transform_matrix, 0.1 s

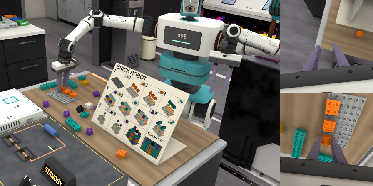R 468 -542 40, -3 -20 -98, 99 -13 0, 31. L 387 281 228, 34 4 -94, 12 -99 0, 40. Base. Camera 1538 515 748, -79 -42 -44, -49 87 6
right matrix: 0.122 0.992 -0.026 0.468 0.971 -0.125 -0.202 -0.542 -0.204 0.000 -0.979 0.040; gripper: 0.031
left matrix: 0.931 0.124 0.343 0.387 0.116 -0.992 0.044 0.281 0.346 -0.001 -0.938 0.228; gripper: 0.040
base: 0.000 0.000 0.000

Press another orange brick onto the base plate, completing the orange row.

right matrix: 0.121 0.992 -0.026 0.468 0.972 -0.124 -0.200 -0.542 -0.202 -0.002 -0.979 0.032; gripper: 0.015
